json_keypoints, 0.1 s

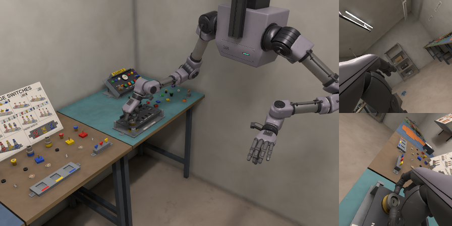R 447 -401 63, 0 0 -100, 100 10 0, 16, tips 15 25 109, 23 67 110, 5 45 62, -12 43 56, -28 40 50. L 379 374 228, 60 22 -77, -72 -26 -64, 96, tips 15 12 123, 26 -105 124, 5 -106 125, -16 -106 122, -40 -102 103. Base. Camera 1256 893 981, -56 -67 -49, -77 64 1
{"right": {"points": [446.2, -401.1, 183.5, 428.7, -402.7, 63.4, 464.7, -399.2, 63.5], "thumb": [15.1, 25.0, 108.8], "index": [22.7, 67.0, 109.6], "middle": [5.0, 45.2, 62.3], "ring": [-11.8, 43.2, 56.0], "little": [-27.8, 40.2, 50.5]}, "left": {"points": [305.9, 347.8, 319.6, 336.7, 358.7, 190.4, 420.3, 388.8, 264.9], "thumb": [15.0, 12.0, 123.1], "index": [25.9, -105.5, 124.4], "middle": [5.0, -106.2, 125.3], "ring": [-16.1, -106.3, 121.7], "little": [-39.7, -102.0, 103.2]}, "base": [0.0, 0.0, 0.000]}

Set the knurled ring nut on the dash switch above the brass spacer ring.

{"right": {"points": [446.7, -401.4, 183.2, 436.3, -402.2, 63.2, 457.2, -400.2, 63.2], "thumb": [19.4, 48.1, 97.8], "index": [20.7, 44.0, 95.6], "middle": [5.0, 45.2, 62.2], "ring": [-11.7, 43.3, 56.0], "little": [-27.6, 40.3, 50.4]}, "left": {"points": [305.9, 347.5, 319.4, 336.6, 358.4, 190.2, 420.3, 388.5, 264.7]}, "base": [0.0, -0.1, 0.000]}
